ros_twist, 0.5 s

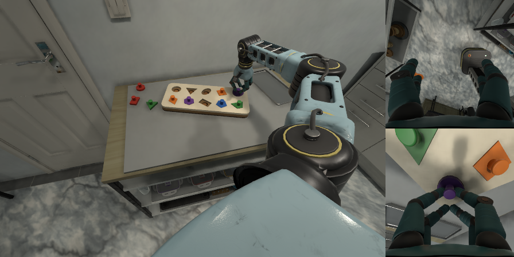R 420 -676 69, 3 -17 -98, 99 17 0, 12, tips 19 -14 131, 19 14 131, -19 7 129, -19 -8 129. L 382 421 247, 0 0 -100, 0 -100 0, 112, tips 19 66 131, 19 -66 131, -19 -66 131, -19 66 131. Base. Head -43 51. Camera 108 -53 551, 46 -43 -78, -68 -73 0

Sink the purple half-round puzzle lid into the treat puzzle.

right_twist: {linear: {x: -0.003, y: 0.000, z: -0.005}, angular: {x: 0.00, y: 0.00, z: 0.00}}
right_gripper: {position: 0.010}
right_thumb: {thumb_x: 0.000, thumb_y: -0.009, thumb_z: 0.005}
right_index: {index_x: 0.000, index_y: 0.016, index_z: 0.005}
right_middle: {middle_x: 0.000, middle_y: 0.000, middle_z: 0.000}
right_ring: {ring_x: 0.000, ring_y: 0.000, ring_z: 0.000}
left_twist: {linear: {x: 0.000, y: 0.000, z: 0.000}, angular: {x: 0.00, y: 0.00, z: 0.00}}
left_gripper: {position: 0.112}
left_thumb: {thumb_x: 0.000, thumb_y: 0.000, thumb_z: 0.000}
left_index: {index_x: 0.000, index_y: 0.000, index_z: 0.000}
left_middle: {middle_x: 0.000, middle_y: 0.000, middle_z: 0.000}
left_ring: {ring_x: 0.000, ring_y: 0.000, ring_z: 0.000}
cmd_vel: {linear: {x: 0.000, y: 0.000}, angular: {z: 0.000}}
head: {pan: 0.00, tilt: 0.00}
